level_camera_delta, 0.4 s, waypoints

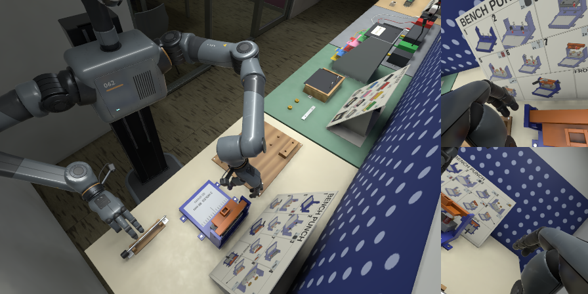R -266 735 224, 37 87 -33, 65 -50 -58, 96, tips 17 -13 122, 29 106 123, 6 107 125, -13 40 67. L 102 720 343, -23 97 2, -96 -23 13, 66, tips 17 -6 124, 27 -88 125, 6 -88 125, -13 -40 67. Base. Camera 874, 3 80 59, 100 -4 0

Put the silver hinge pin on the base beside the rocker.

R500500500t500500500i500500500m500500500r500500500 L532502548508454517501t500500500i500500500m500500500r500500500 B500500500
